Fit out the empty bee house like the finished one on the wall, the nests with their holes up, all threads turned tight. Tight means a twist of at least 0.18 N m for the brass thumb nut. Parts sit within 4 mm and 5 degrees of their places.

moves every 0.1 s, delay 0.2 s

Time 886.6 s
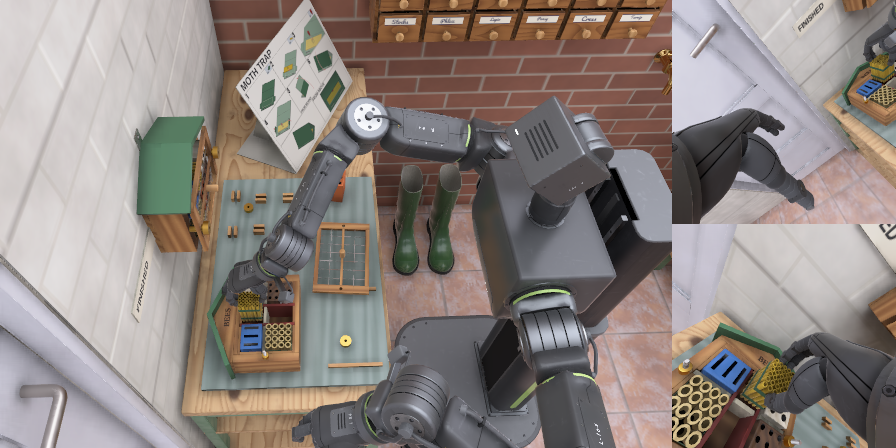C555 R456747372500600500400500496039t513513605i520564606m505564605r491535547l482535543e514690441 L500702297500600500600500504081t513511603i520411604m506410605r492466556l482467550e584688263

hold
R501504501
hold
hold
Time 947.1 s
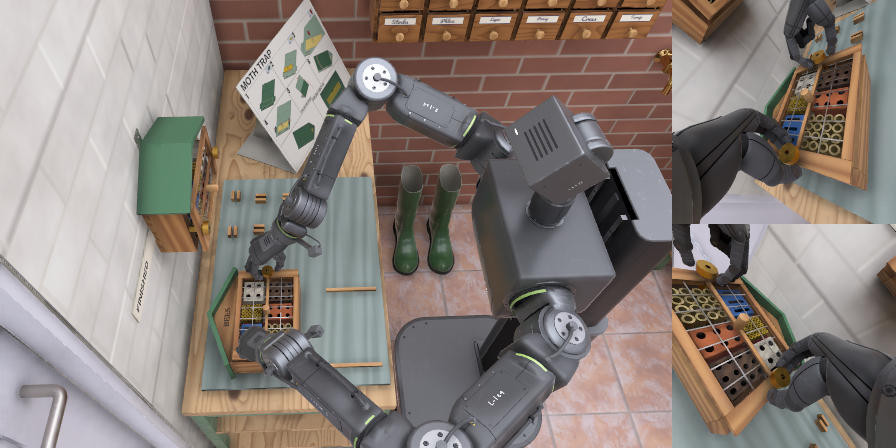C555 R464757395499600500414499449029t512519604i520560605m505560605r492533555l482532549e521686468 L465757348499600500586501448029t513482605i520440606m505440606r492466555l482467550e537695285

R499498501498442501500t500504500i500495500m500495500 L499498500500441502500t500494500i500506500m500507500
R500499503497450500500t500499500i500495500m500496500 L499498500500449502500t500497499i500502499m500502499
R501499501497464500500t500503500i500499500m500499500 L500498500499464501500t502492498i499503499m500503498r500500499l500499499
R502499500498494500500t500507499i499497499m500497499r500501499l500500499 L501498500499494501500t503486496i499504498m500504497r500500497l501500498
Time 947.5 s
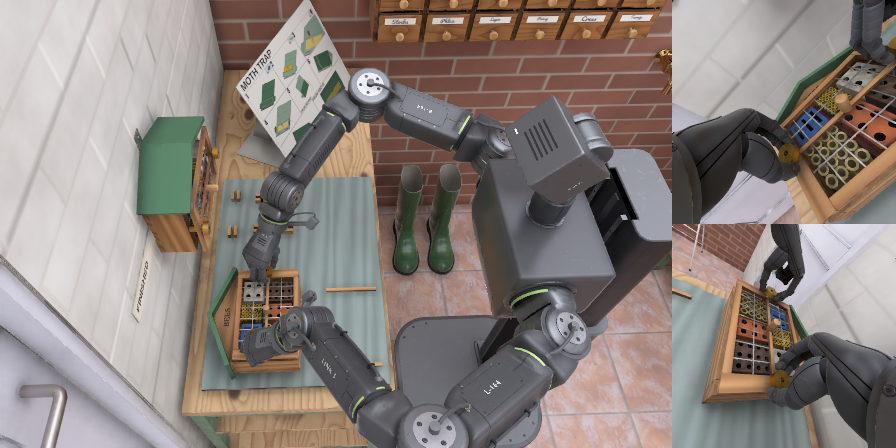C555 R463757395499600499462499407022t513521604i520556605m505555605r492533555l482533550e519705472 L465757348498600500599502511021t512479605i520445606m505445606r492466556l482468550e532692292

R502499500499522500500t501512497i499495498m500496498r500500497l500500498 L501499500500522500500t503485496l501500498e508502488
R502499501500545500500t500507498i499497499m500497498l501500498 L501499500500544500500l501500498
R502499500500555500500t501508498i499496499m500496498r500500498l501500498 L500499500500556500500t502487496r500500498l500500498
R502499500499559501500t502509498i499495499r500500498l501500498 L500499500500560500500i499505499r500500498l500500498
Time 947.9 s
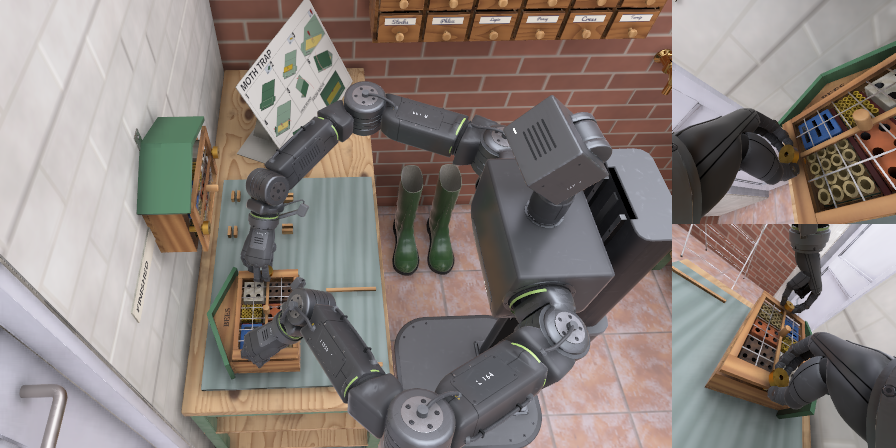C555 R463757395499600498472497404020t512522604i520555605m505554605r492534554l482533549e519707472 L464757348497600499598503521020t512478605i520446605m505446605r492466553l483467548e532693293

R502499500499560501500m500495498r500500498l500500498 L500498500501560501500r500500498l500500498
R501499500499560501500r499500498l500500498e495479477 L500498501501560501500
R501499500499560502500r499500498l500500498 L499498501501560501500t501489497m500505499r500500498l500500498
R501498500499561502500e489487458 L499498501501561501500
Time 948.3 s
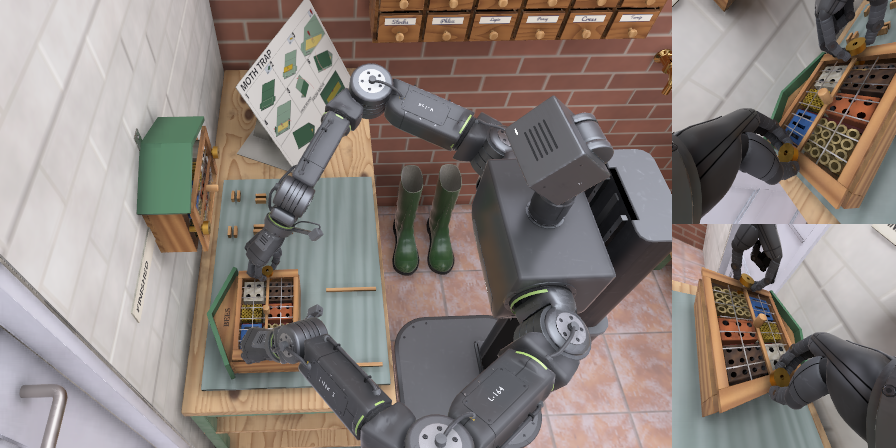C555 R463757395499600500416499446019t512523604i520556605m505555605r492533551l483533546e520694471 L465757348499600501587501450019t513476604i520444605m505445605r492467551l482467546e538697284

R501499500500563501500e490483448 L500498501502563501500
R501498500500557501500t501504499i500497499m500497499e493479443 L501498502503558501500t499494498i500503499m500502499
R501499501501545501500t500501500i500501500m500501500r500500501l500500501e497480450 L502498502503545501500t499500500i500501500m500499500r500500501l500500501
R501498501501519501500t500499500 L502498502502519500500t499501500i500499500
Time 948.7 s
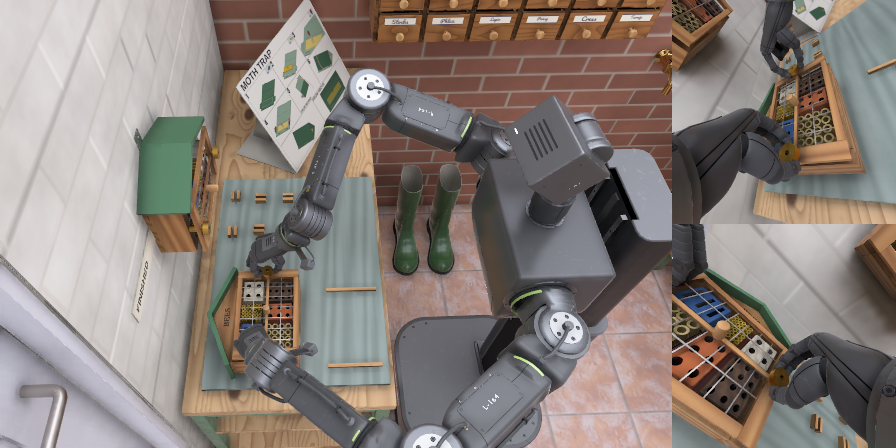C555 R463757395498600500401498512020t512523604i520555605m506555605r492533549l482533545e517688456 L464757348500600501536501407020t515477604i520444605m506446605r492467549l482467544e533707288

R501498501501488500500t501499500i500502500m500502500 L502498502500488500500t499501500i500498500m500498500
R502499501500461500500t501499500i500503500m500503500 L502499501499461499500t499501500i500498500m500497500e516484481
R502499502500445500500t501498500i500503500m500503500 L502499501498444500500t499502500i500497500m500497500
R502499502500438500500 L502499501499438500500i500498500
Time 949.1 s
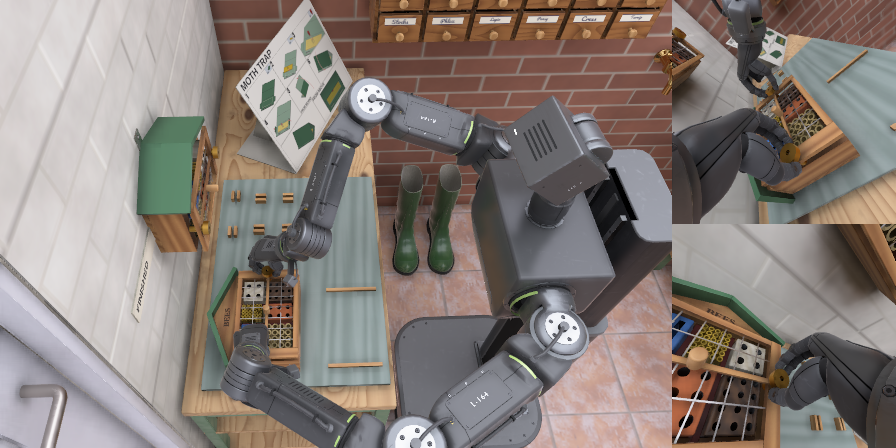C555 R463757395497600501406497533023t511521604i520556605m506556605r492533550l482533545e517685451 L464757348500600504515504401023t514479604i520443605m506444605r492467550l482467545e531708290

R501499502500438500500t500499500i500502500 L503499502501439501500m500498500r500500502l500500501
R501499501499439500500i500501500r500500502l500500501 L503498502502441501500t499501500l500500503e504474502
R500499501499441501500m500501500l500500503 L502498502502442502500
R499498499498442501500e499542522 L500498501501442502500r500500502l500500503
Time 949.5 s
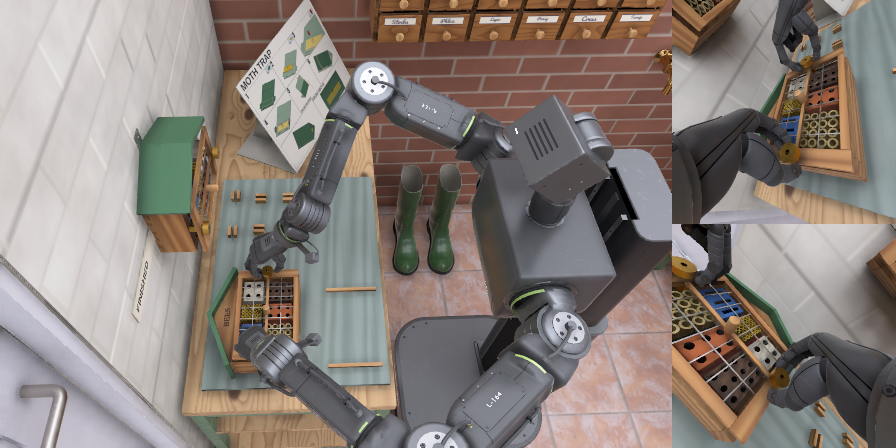C555 R463757395498600500408498461028t512519604i520560605m506559605r492533550l482533546e520687468 L464757348499600500578501437028t514481604i520440605m506441605r492467551l482467546e537696285

R498498500498441501500t500505500i500495500m500496500r500501504l501500503 L499497500500440502500t500495500i500505500m500505500r500499503
R499499501498437500500 L499498500500436502500
R501499501497441500500t500505500i500495500m500496500 L500498501499440502500t500495500i500506500m500505500e475489540
R502499500497452500500t500499500i500499500m500496500 L500498501499453502500t500498500i500501500m499500500
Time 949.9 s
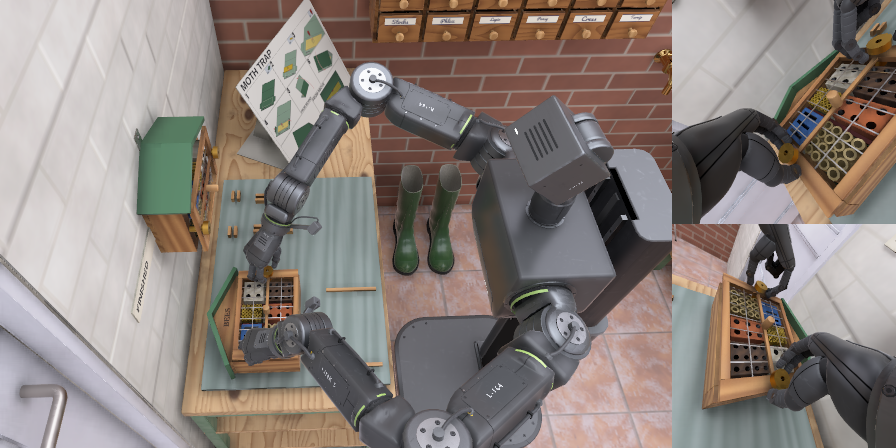C555 R463757395499600500451499413024t512521604i520558605m506558605r492533554l482533549e519701472 L465757348498600500600502498024t513479605i520442606m506443605r492466554l482467549e533693291

R502499500497479501500t500503499i500498499m500499500 L500498500499479501500t501493498i499502499m500501499
R502499500499511501500t500508498i499496499m500498499r500500499l500500499 L501499499500511500500t502488496i499504498m500504498r500500497l501500498
R502499500500538500500t501509498i499495499r500500497l500500498 L501499499500537500500t502487496i499505498e515503476
R502499500501553500500t501509498m500497499 L501499499500552500500t502487497i500504499
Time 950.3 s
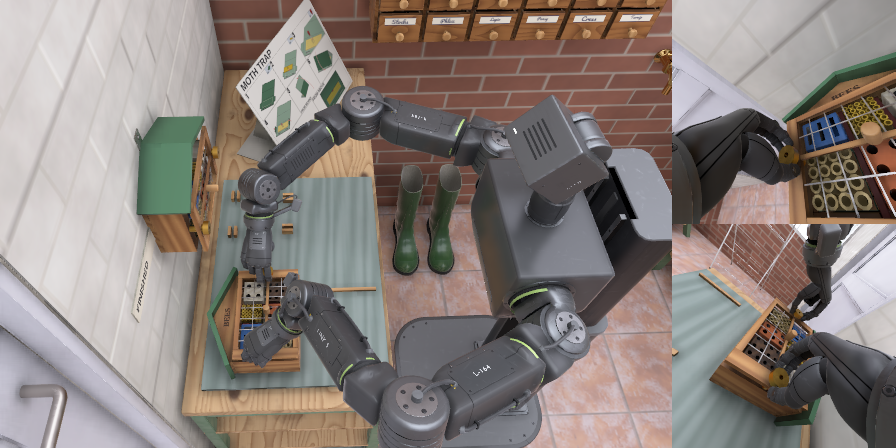C555 R463757395500600497494497400021t513522604i520556605m506556605r492534555l482533550e517708470 L464757348497600499591503541021t511479605i520446605m505445605r492466555l482467549e529691297

R502499500500558501500t502509497i499494498m499495498r500500498l501500498 L501499499500559500500r500500498l500500498
R502499500499559501500t502511497r500500498l501500498 L501499500500560500500t500489497r500500498
R502499500498558501500r500500498e500473488 L500499500500560500500m500504499r499500498l500500498
R501498500498559501500r500500498l500500498 L499499500501559501500i499506498m500505498r499500498l501499498
